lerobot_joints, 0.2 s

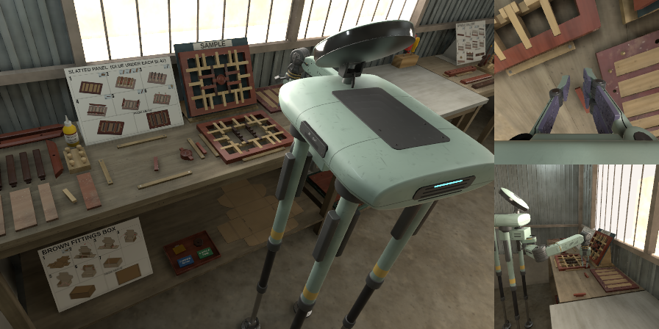R joints 69 97 -75 97 -76 100 -48, 711 -149 76, 2 12 -99, 98 -18 0, 23. Torso joints 578. Base. Camera -547 612 861, 70 -34 -63, -35 -93 11
{"j1.pos": 68.9, "j2.pos": 96.8, "j3.pos": -75.0, "j4.pos": 96.8, "j5.pos": -76.0, "j6.pos": 99.6, "j7.pos": -48.4, "grip.pos": 19, "t1.pos": 578.1, "forward.pos": 0.0, "left.pos": 0.0, "turn_left.pos": 0.0}

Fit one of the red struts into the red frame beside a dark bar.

{"j1.pos": 69.3, "j2.pos": 99.1, "j3.pos": -77.6, "j4.pos": 94.3, "j5.pos": -76.0, "j6.pos": 99.7, "j7.pos": -60.6, "grip.pos": 19, "t1.pos": 579.9, "forward.pos": -0.1, "left.pos": 0.0, "turn_left.pos": 0.0}
